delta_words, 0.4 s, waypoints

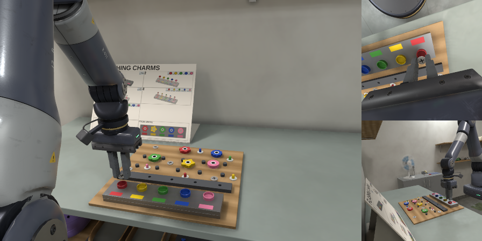R -167 350 560, 0 100 1, -97 0 26, 19. Base. Camera 417, -2 36 93, 100 5 0

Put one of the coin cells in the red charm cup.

R left 3 down 4 near 5 tipaway 1 close 3 B500500501
